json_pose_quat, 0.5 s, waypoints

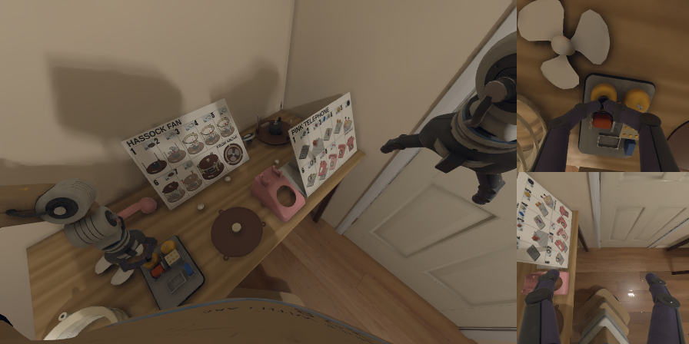R 322 -270 1220, 37 -37 -85, -71 -71 0, 126, tips 0 -74 146, 0 74 147. L 220 369 855, 0 0 -100, 87 -50 0, 3, tips 0 9 141, 0 -11 143. Base. Camera 91 7 1461, 64 6 -76, 9 -100 0
{"right": {"position": [0.322, -0.270, 1.220], "rotation": [0.105, 0.888, -0.368, 0.254], "gripper": 0.126, "thumb": [0.000, -0.074, 0.146], "index": [0.000, 0.074, 0.147]}, "left": {"position": [0.220, 0.369, 0.855], "rotation": [0.001, 0.866, 0.500, -0.002], "gripper": 0.003, "thumb": [0.000, 0.009, 0.141], "index": [0.000, -0.011, 0.143]}, "base": [0.000, 0.000, 0.000]}

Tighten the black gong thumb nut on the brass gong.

{"right": {"position": [0.323, -0.270, 1.220]}, "left": {"position": [0.221, 0.369, 0.851], "rotation": [0.001, 0.858, 0.514, -0.003], "gripper": 0.027, "thumb": [0.000, 0.024, 0.147], "index": [0.000, -0.023, 0.147]}}
